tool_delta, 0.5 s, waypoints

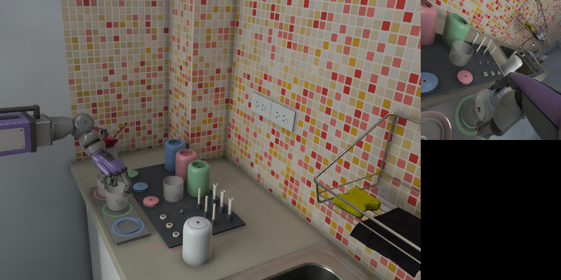R -272 656 1080, 0 100 0, 90 0 -43, 64, tips 15 6 122, 24 85 123, 6 86 123, -8 29 63, -17 31 56. Base. Camera 746, 2 40 92, 100 -5 0

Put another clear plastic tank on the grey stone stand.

R500499509500499500485t501516499i499490500m500494500r500500499l500500501 B499500500
